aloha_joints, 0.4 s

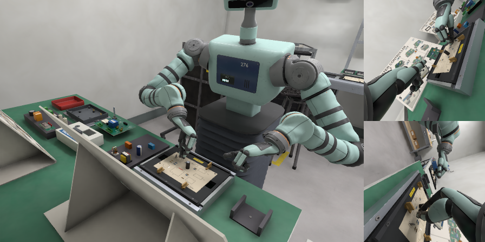R joints 57 26 -43 106 65 -71 -3, 513 58 53, 45 13 -89, 6 98 18, 0, tips 13 35 104, 14 44 105, 5 37 55. L joints 13 46 -2 133 56 -70 27, 490 244 65, 42 -6 -91, -80 45 -39, 0, tips 54 -81 67, 19 -43 63, 4 -43 66. Torso joints 176. Camera 972 413 448, -70 -56 -43, -65 76 7
[0.235, 0.800, -0.027, 2.316, 0.977, -1.216, 0.470, 0.00, 0.054, -0.081, 0.067, 0.019, -0.043, 0.063, 0.004, -0.043, 0.066, 0.994, 0.460, -0.755, 1.858, 1.133, -1.232, -0.059, 0.00, 0.013, 0.035, 0.104, 0.014, 0.044, 0.105, 0.005, 0.037, 0.055, 0.176]

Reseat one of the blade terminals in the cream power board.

[0.235, 0.800, -0.028, 2.316, 0.977, -1.217, 0.470, 0.00, 0.054, -0.081, 0.067, 0.019, -0.043, 0.063, 0.004, -0.043, 0.065, 1.043, 0.462, -0.785, 1.828, 1.190, -1.284, -0.076, 0.00, 0.015, 0.039, 0.103, 0.015, 0.039, 0.103, 0.005, 0.037, 0.055, 0.176]
